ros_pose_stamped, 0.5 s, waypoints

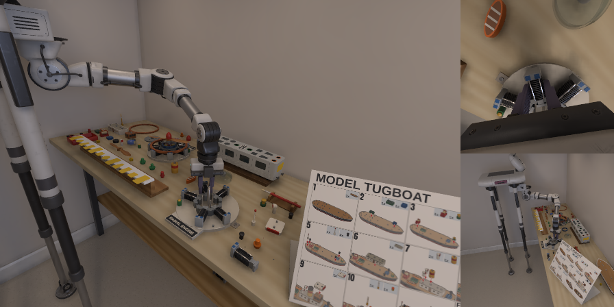R 483 -492 35, -1 0 -100, 78 -63 -1, 27. Base. Camera -35 -945 501, 75 52 -41, 60 -80 8
pose: {position: {x: 0.4832, y: -0.4917, z: 0.0349}, orientation: {x: -0.903, y: -0.429, z: 0.004, w: 0.003}}
gripper: {position: 0.0268}
base: {forward: 0.0000, left: 0.0000, turn_left: 0.000}

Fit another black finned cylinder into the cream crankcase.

pose: {position: {x: 0.4830, y: -0.4918, z: 0.0294}, orientation: {x: -0.903, y: -0.429, z: 0.004, w: 0.002}}
gripper: {position: 0.0418}
base: {forward: 0.0000, left: -0.0002, turn_left: 0.000}
